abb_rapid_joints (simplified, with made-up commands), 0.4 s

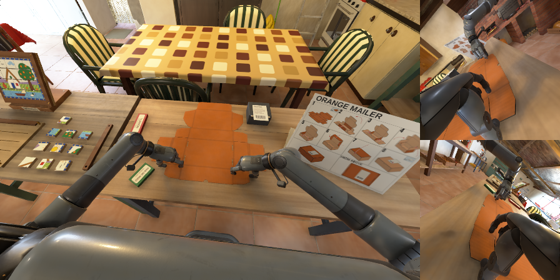R joints 9 50 -39 113 77 -51 -51, 418 -107 11, 1 16 -99, 13 98 16, 38, tips 17 8 112, 27 81 113, 6 44 75, -13 40 66. L joints -3 42 -14 107 82 -69 -69, 427 213 12, 3 -16 -99, -14 98 -17, 38, tips 17 -8 113, 27 -81 113, 6 -44 75, -13 -40 66. Torso joints 724. Base. Head 6 54. Camera 120 8 669, 58 6 -81, 11 -99 0
T_ROB_R: MoveAbsJ [8.6,49.5,-39.2,113.2,77.1,-51.2,-50.5], v10, fine, tool0;
T_ROB_R: g_MoveTo 37.8;
T_ROB_R: Set_thumb [16.7,8.2,112.4];
T_ROB_R: Set_index [27.0,81.4,113.1];
T_ROB_R: Set_middle [5.6,43.7,75.3];
T_ROB_R: Set_ring [-13.1,40.1,66.5];
T_ROB_L: MoveAbsJ [-3.3,42.4,-14.5,107.3,82.2,-69.2,-68.9], v10, fine, tool0;
T_ROB_L: g_MoveTo 38.1;
T_ROB_L: Set_thumb [16.6,-7.8,112.7];
T_ROB_L: Set_index [27.0,-81.1,113.3];
T_ROB_L: Set_middle [5.6,-43.7,75.3];
T_ROB_L: Set_ring [-13.1,-40.0,66.2];
Set_torso [723.6];
Set_base [0.0,0.0,0.0];
Set_head [6.1,54.3];

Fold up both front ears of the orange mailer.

T_ROB_R: MoveAbsJ [8.8,49.1,-39.4,113.4,77.1,-51.0,-50.2], v10, fine, tool0;
T_ROB_R: g_MoveTo 22.9;
T_ROB_R: Set_thumb [17.1,14.6,111.3];
T_ROB_R: Set_index [26.9,81.4,113.1];
T_ROB_R: Set_middle [5.6,44.4,74.9];
T_ROB_R: Set_ring [-13.0,39.9,66.3];
T_ROB_L: MoveAbsJ [-3.3,42.1,-14.6,107.8,82.5,-69.2,-68.5], v10, fine, tool0;
T_ROB_L: g_MoveTo 22.7;
T_ROB_L: Set_thumb [17.6,-15.1,110.9];
T_ROB_L: Set_index [26.9,-81.5,113.0];
T_ROB_L: Set_middle [5.6,-44.4,74.8];
T_ROB_L: Set_ring [-13.1,-40.0,66.1];
